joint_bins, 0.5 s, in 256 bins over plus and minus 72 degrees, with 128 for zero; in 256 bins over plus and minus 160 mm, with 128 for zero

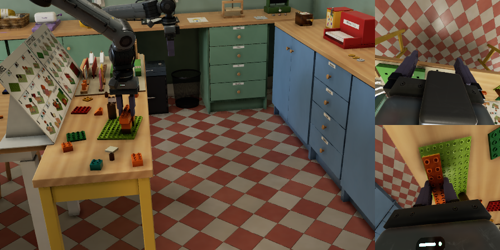R joints 30 71 -73 101 -53 -24 27, 306 -414 829, 0 0 -100, -99 14 0, 31. L joints 12 -2 -10 88 3 -100 8, 495 171 894, 0 0 -100, 0 -100 0, 94. Torso joints 554. Base. Camera 416 -1845 1389, 6 91 -40, 100 -9 -4

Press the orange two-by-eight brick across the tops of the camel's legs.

132 128 123 127 129 129 129 58 128 128 128 128 128 128 128 255 129 128 128 128
